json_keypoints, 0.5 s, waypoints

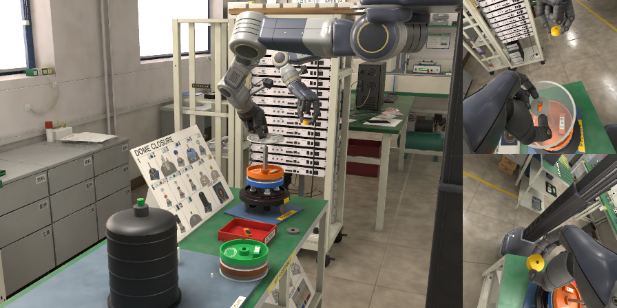R 410 -365 287, 0 0 -100, -95 32 0, 24, tips 15 25 124, 24 64 125, 6 64 125, -10 43 56, -22 42 51. L 479 -140 258, -36 -10 -93, -24 97 -1, 19, tips 17 -23 107, 17 -69 108, 6 -45 64, -10 -42 57, -22 -42 52. Base. Camera -111 1341 611, 42 -87 -25, -90 -44 0
{"right": {"points": [410.1, -364.9, 406.9, 430.5, -371.9, 286.8, 389.2, -357.9, 286.9], "thumb": [15.3, 25.3, 124.0], "index": [24.1, 63.9, 125.3], "middle": [6.2, 63.8, 125.3], "ring": [-10.5, 43.1, 56.1], "little": [-21.9, 41.9, 50.9]}, "left": {"points": [522.2, -128.5, 369.4, 474.1, -121.2, 258.0, 483.4, -158.6, 258.2], "thumb": [16.7, -23.2, 106.5], "index": [17.1, -69.1, 107.6], "middle": [6.4, -44.5, 63.9], "ring": [-10.3, -42.3, 57.1], "little": [-21.6, -41.8, 51.7]}, "base": [0.0, 0.0, 0.000]}

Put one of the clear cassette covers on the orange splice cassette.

{"right": {"points": [410.1, -364.3, 407.2, 423.5, -368.9, 287.2, 396.2, -359.7, 287.2], "thumb": [17.2, 41.6, 119.9], "index": [21.9, 54.0, 122.3], "middle": [5.8, 57.0, 122.7], "ring": [-10.7, 43.4, 56.0], "little": [-21.4, 41.9, 50.8]}, "left": {"points": [522.2, -131.8, 362.8, 475.0, -125.2, 251.3, 483.3, -159.9, 251.4], "thumb": [16.7, -24.1, 105.6], "index": [17.1, -65.0, 106.6], "middle": [6.4, -44.5, 64.9], "ring": [-10.3, -42.4, 58.1], "little": [-21.6, -40.8, 52.7]}, "base": [0.1, -0.1, 0.000]}
